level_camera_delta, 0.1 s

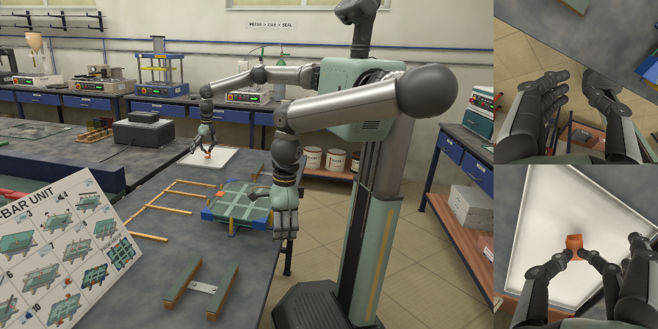R -198 527 1581, 0 100 0, -95 0 -32, 5, tips 0 -13 145, 23 84 142, 0 10 147, -23 83 143. L 107 466 715, 1 100 -1, -15 1 99, 20, tips 0 20 145, 23 -18 147, 0 -18 147, -23 -18 147. Base. Camera 1456, 1 36 93, 100 -3 0

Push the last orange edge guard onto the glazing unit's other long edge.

R523494460500456500495t500527485i500495502m500463475r500496502 L500500500t500500500i500500500m500500500r500500500
